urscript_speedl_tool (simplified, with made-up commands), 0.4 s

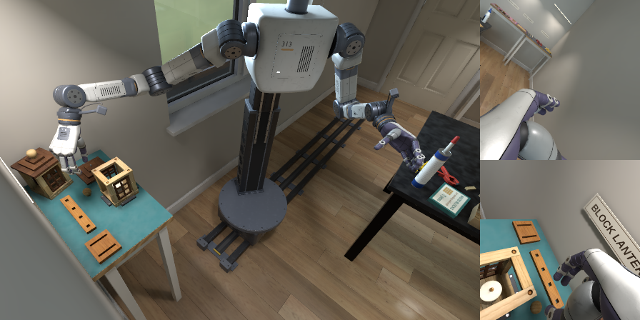R -477 657 605, 2 100 1, -7 1 -100, 38, tips 15 21 124, 23 73 125, 6 73 125, -10 40 66, -21 39 59. L 517 496 569, -55 13 -83, -83 1 55, 96, tips 15 12 123, 21 -106 124, 4 -106 125, -13 -107 122, -28 -104 102. Base. Camera 815, 6 70 71, 100 -8 0

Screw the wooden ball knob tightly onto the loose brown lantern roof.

right: speedl(in_tool([-0.046, 0.012, 0.094, -0.01, -0.02, 0.60]), a=5)
right: rq_move(144)
right: set_thumb([0.000, 0.000, 0.000])
right: set_index([0.000, 0.000, 0.000])
right: set_middle([0.000, 0.000, 0.000])
right: set_ring([0.000, 0.000, 0.000])
right: set_little([-0.003, 0.001, 0.000])
left: speedl(in_tool([0.000, 0.000, 0.000, 0.00, 0.00, 0.00]), a=5)
left: rq_move(0)
left: set_thumb([0.000, 0.000, 0.000])
left: set_index([0.000, 0.000, 0.000])
left: set_middle([0.000, 0.000, 0.000])
left: set_ring([0.000, 0.000, 0.000])
left: set_little([0.000, 0.000, 0.000])
set_base([0.000, 0.000, 0.000])
